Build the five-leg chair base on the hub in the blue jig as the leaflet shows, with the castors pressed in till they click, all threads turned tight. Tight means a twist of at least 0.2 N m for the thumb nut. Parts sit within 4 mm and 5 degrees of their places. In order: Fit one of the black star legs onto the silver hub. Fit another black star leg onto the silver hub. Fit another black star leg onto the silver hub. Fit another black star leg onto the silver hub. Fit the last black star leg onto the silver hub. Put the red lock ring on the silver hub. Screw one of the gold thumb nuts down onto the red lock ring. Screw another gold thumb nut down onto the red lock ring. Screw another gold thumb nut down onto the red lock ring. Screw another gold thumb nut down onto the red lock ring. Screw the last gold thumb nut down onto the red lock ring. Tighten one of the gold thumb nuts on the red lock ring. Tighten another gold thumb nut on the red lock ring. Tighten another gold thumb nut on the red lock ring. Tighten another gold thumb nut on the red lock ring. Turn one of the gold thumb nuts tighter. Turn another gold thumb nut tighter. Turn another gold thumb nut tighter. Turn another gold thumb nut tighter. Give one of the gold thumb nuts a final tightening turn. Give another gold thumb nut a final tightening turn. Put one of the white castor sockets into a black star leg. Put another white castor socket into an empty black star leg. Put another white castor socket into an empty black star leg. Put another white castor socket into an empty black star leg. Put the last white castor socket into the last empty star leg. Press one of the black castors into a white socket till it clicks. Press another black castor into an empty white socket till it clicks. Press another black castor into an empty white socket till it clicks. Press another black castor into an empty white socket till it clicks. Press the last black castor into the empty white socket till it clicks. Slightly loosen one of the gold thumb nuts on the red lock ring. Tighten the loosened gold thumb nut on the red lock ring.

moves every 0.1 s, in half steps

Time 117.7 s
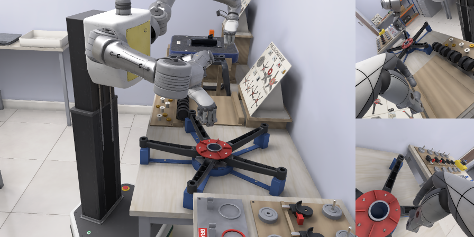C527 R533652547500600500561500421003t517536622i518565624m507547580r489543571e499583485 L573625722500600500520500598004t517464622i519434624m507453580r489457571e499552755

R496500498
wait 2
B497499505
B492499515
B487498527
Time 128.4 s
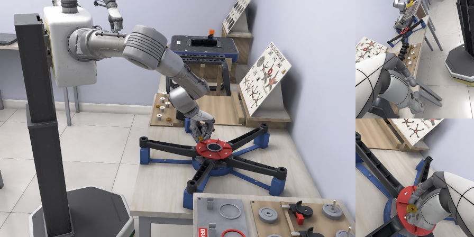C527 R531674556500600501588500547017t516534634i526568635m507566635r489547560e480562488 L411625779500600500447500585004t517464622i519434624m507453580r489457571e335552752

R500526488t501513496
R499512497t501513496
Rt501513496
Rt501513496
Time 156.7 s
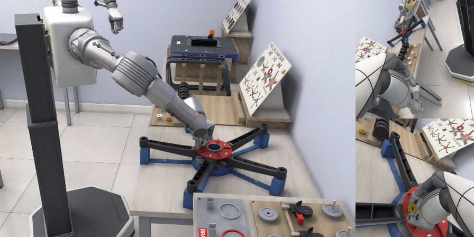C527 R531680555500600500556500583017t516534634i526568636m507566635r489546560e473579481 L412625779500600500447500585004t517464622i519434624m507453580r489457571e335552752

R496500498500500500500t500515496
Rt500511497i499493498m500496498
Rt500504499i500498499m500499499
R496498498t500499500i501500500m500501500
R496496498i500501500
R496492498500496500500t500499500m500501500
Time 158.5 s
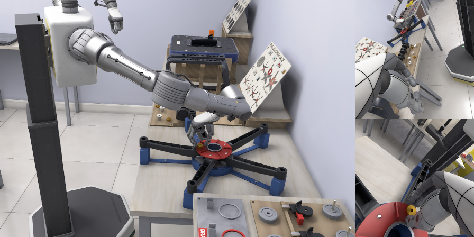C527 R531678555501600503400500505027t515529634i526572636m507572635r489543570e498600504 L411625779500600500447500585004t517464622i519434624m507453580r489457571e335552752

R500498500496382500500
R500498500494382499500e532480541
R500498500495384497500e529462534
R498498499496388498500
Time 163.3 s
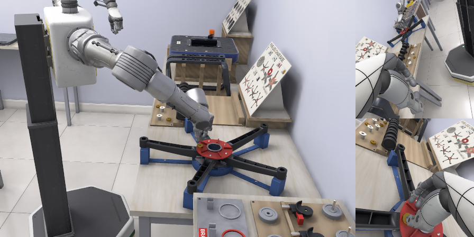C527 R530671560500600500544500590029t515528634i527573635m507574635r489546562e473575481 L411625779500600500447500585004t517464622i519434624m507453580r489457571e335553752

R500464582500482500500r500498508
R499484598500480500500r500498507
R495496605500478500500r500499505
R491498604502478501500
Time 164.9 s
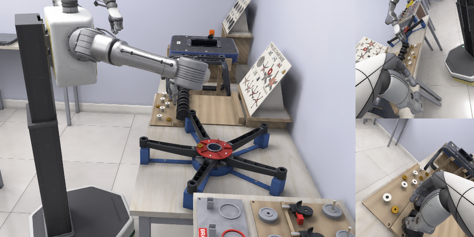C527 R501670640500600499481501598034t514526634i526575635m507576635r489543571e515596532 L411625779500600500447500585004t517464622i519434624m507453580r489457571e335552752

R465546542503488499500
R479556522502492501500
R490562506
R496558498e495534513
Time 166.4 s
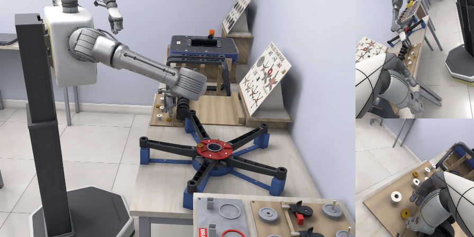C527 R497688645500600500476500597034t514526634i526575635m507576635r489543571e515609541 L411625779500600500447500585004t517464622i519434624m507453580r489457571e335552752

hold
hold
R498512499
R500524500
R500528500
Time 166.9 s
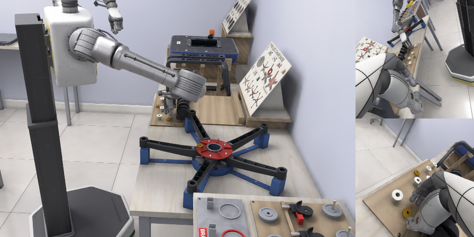C527 R497692645500600500476500597034t514526634i526575635m507576635r489543571e515611542 L411625779500600500447500585004t517464622i519434624m507453580r489457571e335552752

R498526499
R499522497
R499518497
R496510498
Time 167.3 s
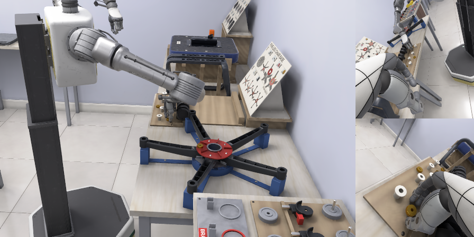C527 R497697645500600500476500597034t514526634i526575635m507576635r489543571e514615542 L411625779500600500447500585004t517464622i519434624m507453580r489457571e335552752

hold
R499500497
hold
Rt500501500i500498500m500498500
Rt501505500i500495500m500495500
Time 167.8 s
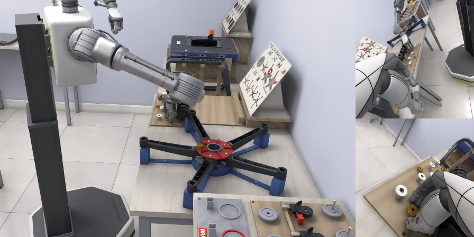C527 R497697645500600500476500597033t515526634i526575635m507575635r489543571e513615542 L411625779500600500447500585004t517464622i519434624m507453580r489457571e335552752

hold
Ri500495500m500495500
Rt501504500i500495500m500495500
Ri500495500m500495500
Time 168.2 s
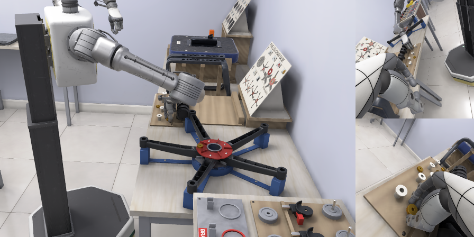C527 R497697645500600500476500597021t515531634i526568636m507569635r489543571e513615542 L411625779500600500447500585004t517464622i519434624m507453580r489457571e335552752

Rt501504500i500495500m500495500
Rt500501499i500499499m500499499
Rt501507498i499497499m500497498r500500498
Rt501513496i499495498m499495497r500500497
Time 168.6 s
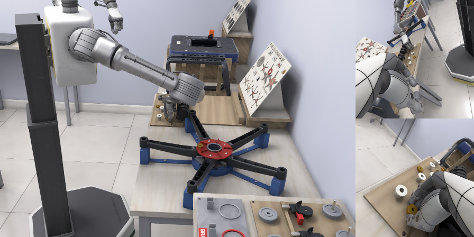C527 R497697645500600500476500597020t515531634i526567635m507568635r489543571e513615542 L411625779500600500447500585004t517464622i519434624m507453580r489457571e335552752

R499494497t501515496i499494498m499494497r500500497
R499476497t501514497i499493498r500500497
R498454499t501513497m500494498r500500497
R498430499t501512497r500500497e513456498
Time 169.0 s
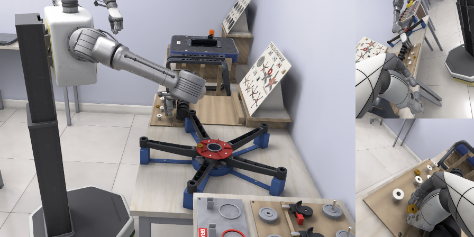C527 R497692645500600500476500597018t516533634i526566635m506567635r489543567e514612542 L411625779500600500447500585004t517464622i519434624m507453580r489457571e335552752

R501412498t501512496r500500497e515442494
R505404496500494500500t500512496r500501497
R515410490500482500500t500512497r500501497
R537438479498460499500t500512497r500501497e498494487
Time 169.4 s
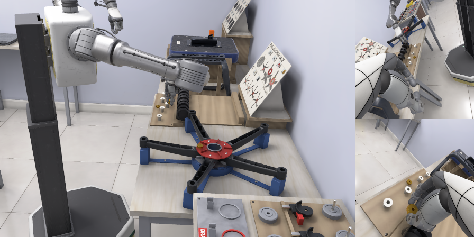C527 R500671644501600500467500594018t516533634i526566635m507567635r489544563e516601539 L411625779500600500447500585004t517464622i519434624m507453580r489457571e335552752

R558466470497440501500t500512497r500501498e495524497
R571484462499422502500t500513496
R577494456501410503500t500513496r500502499
R578498449501404503500t500513496
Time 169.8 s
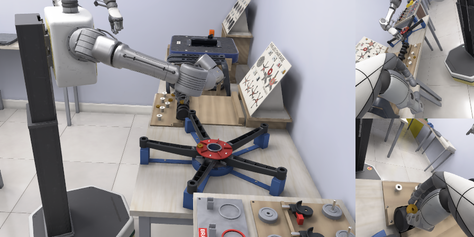C527 R515669635500600501420500560018t516533634i526566635m507567635r489546561e516605541 L411625779500600500447500585004t517464622i519434624m507453580r489457571e335552752

R574500445500402500500t500512497
R567500441498400499500t500512497
R560500437496402498500t500512497
R554498431496402498500t500513496
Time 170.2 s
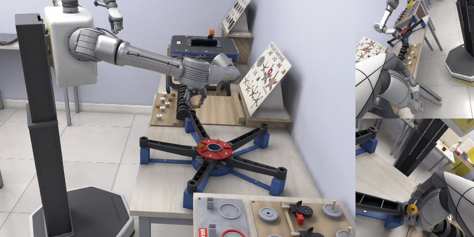C527 R529669623500600502400500491018t516533634i526566635m507567635r489547560e519602553 L411625779500600500447500585004t517464622i519434624m507453580r489457571e335552752

R548498429496402498500t500513496
R541500425496402498500t500513496e511440529
R536500422496400498500t500512497e511430517
R532498417496400498500t500512497e505426496
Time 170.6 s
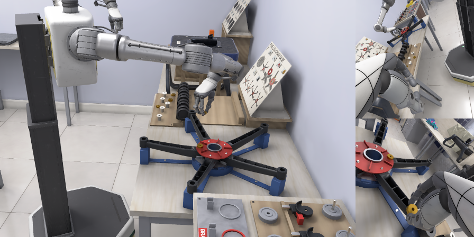C527 R538669607500600502432501427018t516533634i526566635m507567635r489547560e521591557 L411625779500600500447500585004t517464622i519434624m507453580r489457571e335552752

R526498412496402498500t500512497e502432476
R524498411497402501500t500513496
R524500411497402501500t500513496
R523498412498402499500t500513496
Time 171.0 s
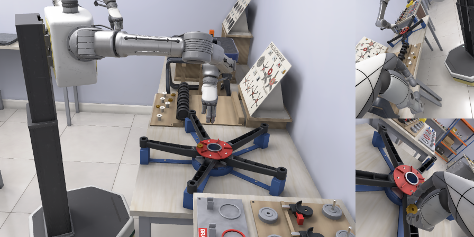C527 R544668589499600501497501400017t516533634i526566635m507567635r489547560e520578547 L411625779500600500447500585004t517464622i519434624m507453580r489457571e335552752

R523500412498402499500t499512497
R523500412498402499500t499512497
R523498412498402499500t499512497
R523498412498402499500t499513496
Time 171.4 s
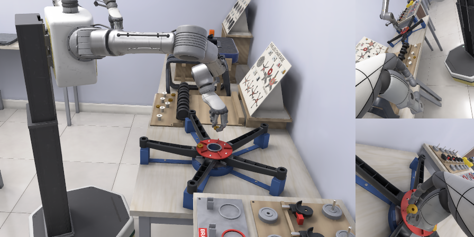C527 R549668573499600500557501418018t516533634i526566635m507567635r489547560e513569527 L411625779500600500447500585004t517464622i519434624m507453580r489457571e335552752

R524500411500402500500t499513496
R521500411501402498500t499513496
R521500411501402498500t499512496
R519508419501412498500t499512496
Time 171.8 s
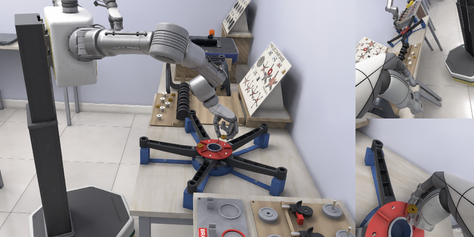C527 R554669553499600499599501484018t516533634i526566635m507567635r489547560e496563503 L411625779500600500447500585004t517464622i519434624m507453580r489457571e335552752

R516524434501428498500t499512496
R511534456501452498500t499512497
R506534476503476499500t499512497
R501524489503492499500t499512497
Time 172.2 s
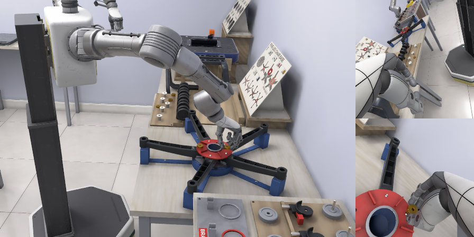C527 R557676546499600500599501514018t516533634i526566635m507567635r489547560e490563496 L411625779500600500447500585004t517464622i519434624m507453580r489457571e335552752

R498510495t499513496
Rt499513496
Rt499513496
Rt499512497
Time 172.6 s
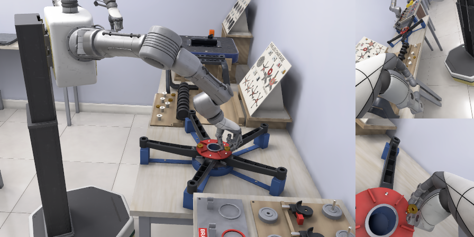C527 R556676545500600500599500514017t516533634i526566635m507567635r489547560e490564496 L411625779500600500447500585004t517464622i519434624m507453580r489457571e335552752

Rt498512497
Rt498512497
R499500502t498513496
Rt498513496
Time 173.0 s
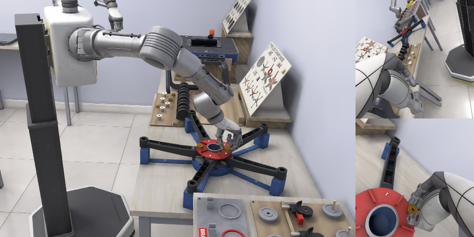C527 R557677546500600500599500514018t516533634i526566635m507567635r489547560e490564496 L411625779500600500447500585004t517464622i519434624m507453580r489457571e335552752

Rt498513496
Rt498512496
Rt498512496
R498500499t498512496
R496506500t498512497
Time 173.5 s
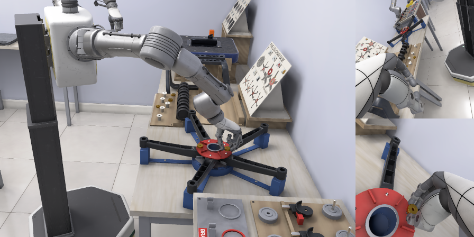C527 R557677546500600500599500514018t516533634i526566635m507567635r489547560e491564496 L411625779500600500447500585004t517464622i519434624m507453580r489457571e335552752

R496512500t498512497
R496512498t498512497
R498508499t498513496
R498504499t498512496
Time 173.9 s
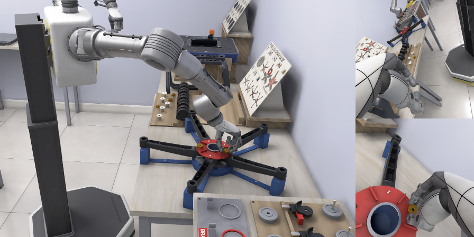C527 R556679546500600500599500514017t516533634i526566635m507567635r489547560e491566497 L411625779500600500447500585004t517464622i519434624m507453580r489457571e335552752

Rt498512497
Rt498512497
Rt498512497
R496500498500504500500t498512496
R498500499500520500500t497512496e508502507
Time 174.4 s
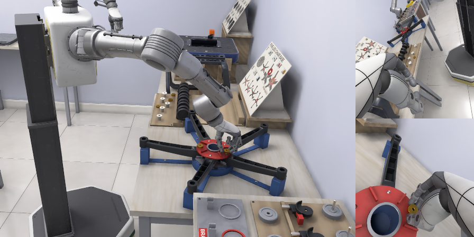C527 R556679546500600500599500514017t516533634i526566635m507568635r489547560e491566497 L411625779500600500447500585004t517464622i519434624m507453580r489457571e335552752

R498500499500540500500t497512497
R498500499498574499500t497512497
R500500500498604499500t497512497e549526548
R500500500500618500500t497512496
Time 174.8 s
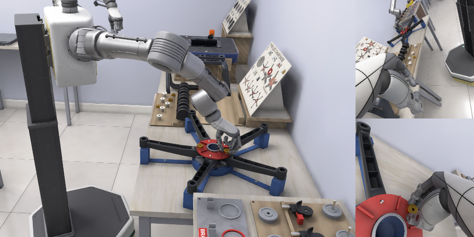C527 R556679546500600500593500463017t516533634i526566635m507568635r489547560e497569502 L411625779500600500447500585004t517464622i519434624m507453580r489457571e335552752

R500500500499620502500t497512496
R500500500497620501500t497512496e559536576
R499500497497620501500t497512496
R499500497497620501500t497513496
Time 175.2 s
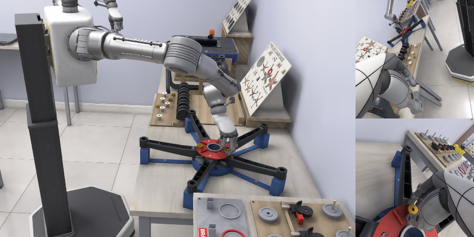C527 R557679546500600500530500405017t516532634i526565635m507567635r489547560e508576515 L411625779500600500447500585004t517464622i519434624m507453580r489457571e335552752

R499500497499620502500t497513496i499495498
R499500497499620502500t497513496
R499500497500620500500t497513496
R499500497500618500500t497513496
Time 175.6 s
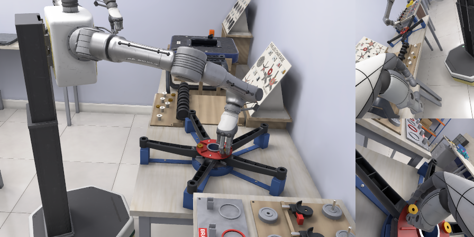C527 R557679546500600500454500411017t516533634i526565635m507567635r489547560e512587524 L411625779500600500447500585004t517464622i519434624m507453580r489457571e335552752

R497500496502620501500t497512496
R497500496503620499500t497512497
R497500496501620498500t497512497
R497500496500620500500t497512497e480528471
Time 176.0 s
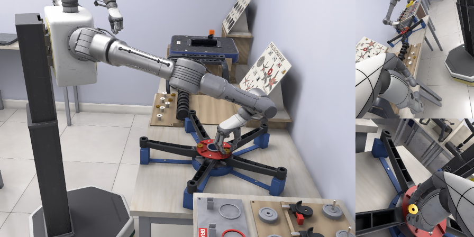C527 R557679546500600500400500490017t516533634i526565635m507567635r489547560e511596523 L411625779500600500447500585004t517464622i519434624m507453580r489457571e335552752

R497500496502620501500t497513496
R497500496503620499500t497513496
R496500495501620498500t497513496
R496500495501620498500t496513496
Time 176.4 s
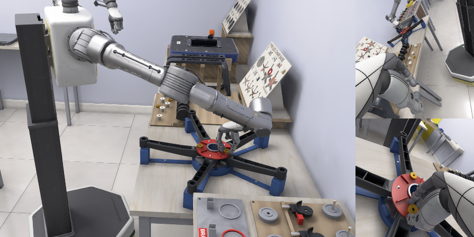C527 R556680546500600499429501571017t516533634i526565635m506567635r489547560e503598509 L411625779500600500447500585004t517464622i519434624m507453580r489457571e335552752

R497500496504620497500t496513496
R497500496504620497500t496513496
R496500498504622497500t496512496
R496500498503622499500t496512496
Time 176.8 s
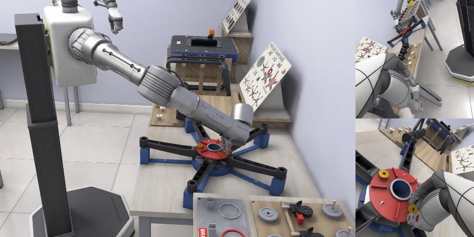C527 R556680546500600499510501600017t516533633i526565635m506567635r489547560e487591491 L411625779500600500447500585004t517464622i519434624m507453580r489457571e335552752

R496500498501616498500t496512496
R496500498502590496500t496512497
R496498498502560496500t496512497
R496498498503530499500t496512497
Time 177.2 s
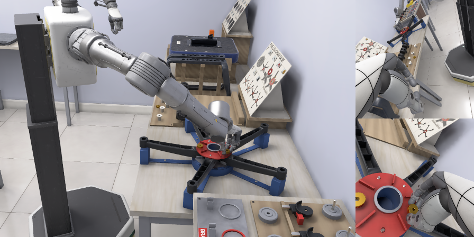C527 R556680546500600499569500572017t516533633i526566635m506568635r489547560e482580487 L411625779500600500447500585004t517464622i519434624m507453580r489457571e335552752

R496500498503510499500t496512497
Rt496512497
Rt496512497
Rt496509498i499495499m500495499
